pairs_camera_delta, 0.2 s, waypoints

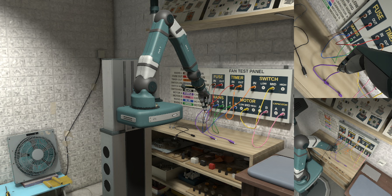R 349 63 1585, 11 99 3, 66 -10 75, 0, tips 15 40 125, 16 53 126, 6 44 68. Base. Camera 457, -1 -99 -14

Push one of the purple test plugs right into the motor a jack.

position x=-12 y=+25 z=+17 rotation rx=+0.5 ry=-2.0 rz=-0.3 grip=+1 thumb thumb_x=+1 thumb_y=+7 thumb_z=-2 index index_x=+1 index_y=-8 index_z=-2 middle middle_x=+0 middle_y=+0 middle_z=+0 | base forward=+0 left=+0 turn_left=+0.0
